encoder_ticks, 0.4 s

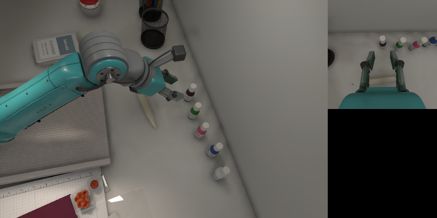R joints -6 13 105 -3 -74 4, 972 60 84, 70 2 -71, 4 -100 0, 41. Camera 806 -200 571, 22 38 -90, 96 -26 13
1979,2201,3247,2014,1205,2090,41

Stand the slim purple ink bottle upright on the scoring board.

1985,2239,3122,2017,1293,2089,41
